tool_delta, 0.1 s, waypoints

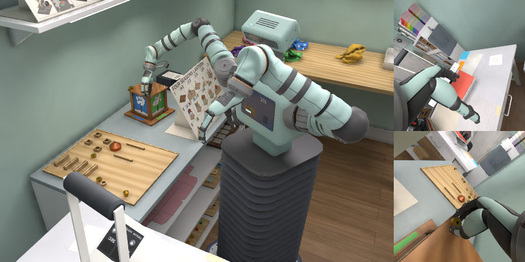R -246 864 1653, 1 100 1, -39 1 -92, 16, tips 12 25 104, 20 53 105, 5 55 105. L 55 523 788, 0 100 0, 83 0 55, 81, tips 13 10 103, 18 -89 104, 3 -90 105. Base. Camera 1036, 0 55 83, 100 0 0

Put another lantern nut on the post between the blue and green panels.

R502500500499500558486t502513496i499494498m500492497 L501499500500500500500 B500500500
